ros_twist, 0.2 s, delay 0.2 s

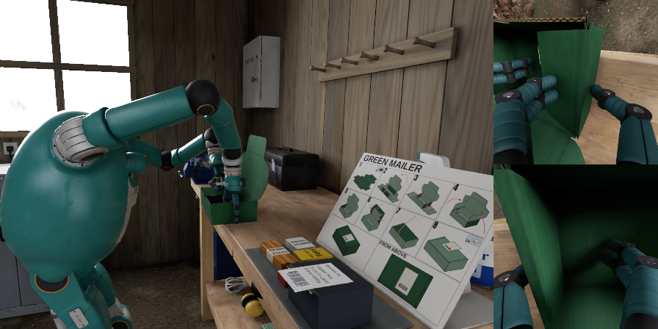R 476 -109 20, 1 0 -100, 1 100 0, 76, tips 0 -45 146, 12 50 148, -12 45 147. L 477 93 67, 4 -43 -90, 2 90 -43, 45, tips 0 28 144, 12 -34 146, -12 -33 146. Base. Camera 187 -1156 375, 31 94 -16, 95 -31 1

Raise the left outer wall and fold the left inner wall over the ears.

right_twist: {linear: {x: 0.000, y: 0.000, z: 0.000}, angular: {x: 0.00, y: 0.00, z: 0.00}}
right_gripper: {position: 0.074}
right_thumb: {thumb_x: 0.000, thumb_y: 0.000, thumb_z: 0.000}
right_index: {index_x: 0.000, index_y: -0.040, index_z: -0.005}
right_middle: {middle_x: 0.000, middle_y: 0.000, middle_z: 0.000}
left_twist: {linear: {x: 0.000, y: 0.000, z: 0.000}, angular: {x: 0.00, y: 0.00, z: 0.00}}
left_gripper: {position: 0.043}
left_thumb: {thumb_x: 0.000, thumb_y: 0.000, thumb_z: 0.000}
left_index: {index_x: 0.000, index_y: 0.000, index_z: 0.000}
left_middle: {middle_x: 0.000, middle_y: 0.000, middle_z: 0.000}
cmd_vel: {linear: {x: 0.000, y: 0.000}, angular: {z: 0.00}}
